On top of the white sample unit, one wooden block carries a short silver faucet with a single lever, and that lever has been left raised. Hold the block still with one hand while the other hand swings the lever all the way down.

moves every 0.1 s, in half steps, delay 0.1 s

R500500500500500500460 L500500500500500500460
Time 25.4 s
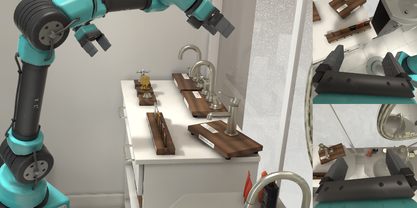C520 R554569597577563510524486404094 L451616709567568471460501408094

R499508512500498500460 L514504505500500500460
R498520530500494502460 L536512510500498502460
R497536552498488504500 L563524517498496504460
R496546568498484504500 L583530522498494504460
R498552578500484504500 L595536525498494504460
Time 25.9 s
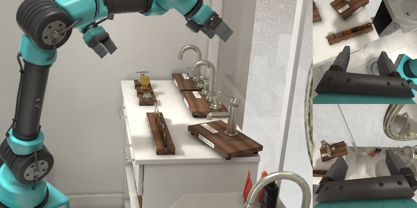C520 R553576608574565515532485406090 L464620712566570472463499407058

R496552578500484504460 L597538525498492502460
R496554578498484506460 L595538525500492500460
R498554578500484506460 L595538525500494500460
R500554578500486504460 L595540523498492500500
R500552576500486504460 L595542523498492498500
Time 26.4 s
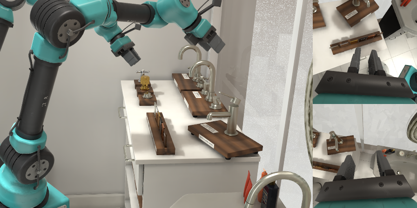C520 R552589627569568524544486411049 L487629718566571475468497405018

R502554578500486506460 L595542523500492498500
R504554578502488506464 L593544521500492498500
R504554578502488504500 L593546519500492496500
R506554578502488504500 L593548521500492496500
R508552577502490504500 L593550519500492496500
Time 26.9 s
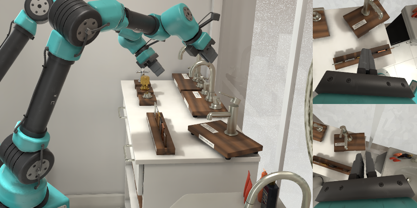C520 R553606651562571533556489418000 L516643724569569480475497403000

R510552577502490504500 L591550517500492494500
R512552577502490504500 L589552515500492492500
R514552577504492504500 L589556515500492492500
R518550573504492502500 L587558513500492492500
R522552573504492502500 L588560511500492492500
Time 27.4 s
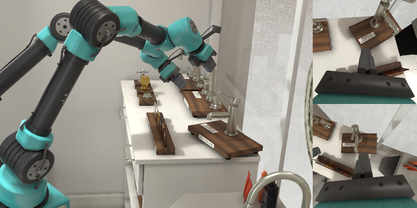C520 R557620672556573539563493423000 L541658728574565485482498402000

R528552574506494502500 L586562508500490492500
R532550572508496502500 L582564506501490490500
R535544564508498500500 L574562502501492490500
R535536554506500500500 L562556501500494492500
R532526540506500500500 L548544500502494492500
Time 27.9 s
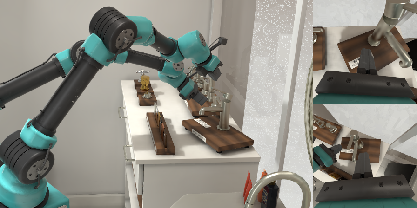C520 R565633690554571545565498424000 L561675730580560490489499401000

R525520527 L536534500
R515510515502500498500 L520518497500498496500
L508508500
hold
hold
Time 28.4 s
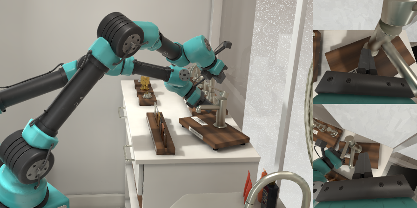C520 R569636694554570547565500424000 L567680730581557493491500400000

R500500502 L498502502
R499502512502498500500 L493510514500502500500
R497506524 L489518525500504500500
R494508534500496500500 L486524531500506502500
R492508540500494500500 L486524529500506502500
R492512546500494500500 L487526525500504500500
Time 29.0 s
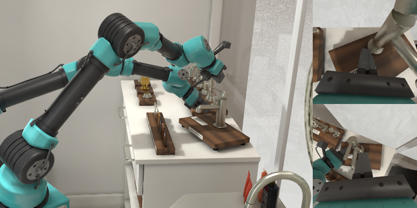C520 R568637700553570548567500426000 L564684735581558490488500401000

R492512548500494500500 L489524521500504500500
R492516548500494500500 L491522518500504502500
R492516544 L495518512
R492518538500496500500 L498514506
R494516534500494500500 L498516506500502500500
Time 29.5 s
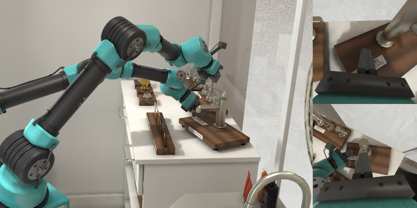C520 R566641712551570551571500429000 L562690740580559488485500401000

R497516528 L498516504
R497518522 L500516502
R493520510502498498500 L500508500
R492526500
R490526493500500500500
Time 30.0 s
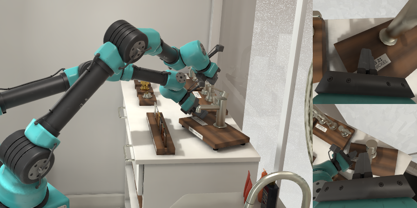C520 R564646718550569553573500432000 L562692741580558487484500401000

R488532493
R488532493
R490532495
R492530498
R496526498
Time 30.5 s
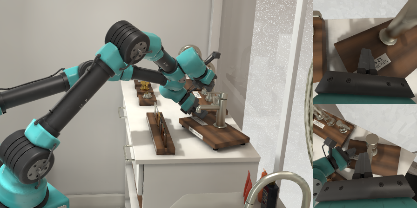C520 R561653716550569553573500431000 L562692741580558487484500401000

R500520498
R500516498
R500512500
hold
hold
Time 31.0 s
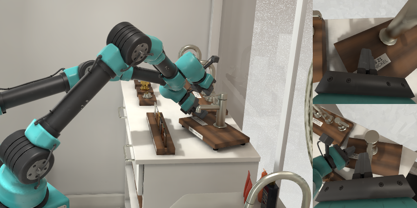C520 R561656716550569553573500431000 L562692741580558487484500401000

R498496498 L500506498
R494478494498500500540 L500502498500500502540
R485452483500500500540 L494486500500500500540
R471438470500500500540 L488466501500500500540
R456434456500500500540 L468444506500500500540
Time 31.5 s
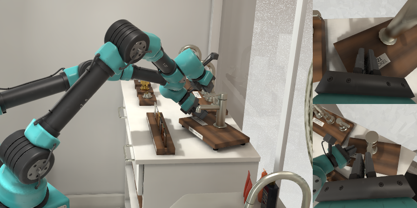C520 R559649713549569553573500431016 L561690740580558487484500401017

R447436445500500500540 L449434509500500500540
R445442439500500500540 L433432513500500500540
R445450441500500500540 L421438512500500502540
R451460449500500502540 L419446512500500500540
R458468458500500502537 L427454510500500500536
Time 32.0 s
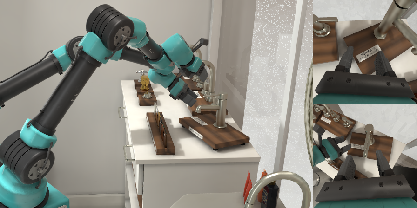C520 R544633698550569553573500431061 L544673743580558487484500401062

R472480468 L443466509
R481486479 L460476506
R490494491498500500500 L478490505
hold
hold
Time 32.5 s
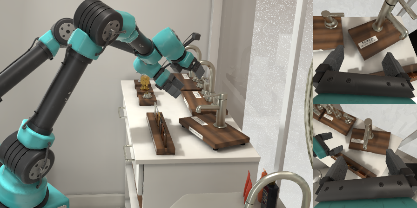C520 R539629692549569552573500431094 L532666745580558488484500401094

R500500500
hold
hold
hold
hold
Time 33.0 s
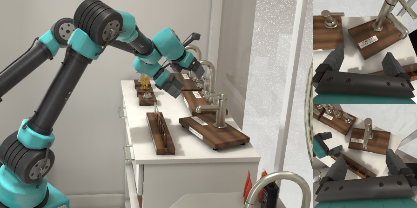C520 R539629692549569552573500431094 L532666745580559487484500401094

hold
hold
hold
hold
hold
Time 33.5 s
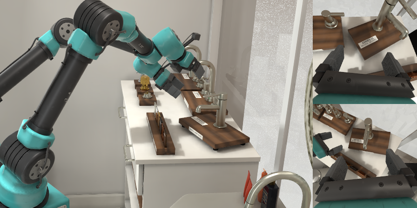C520 R539629692549569552573500431094 L532666745580559487484500401094

done
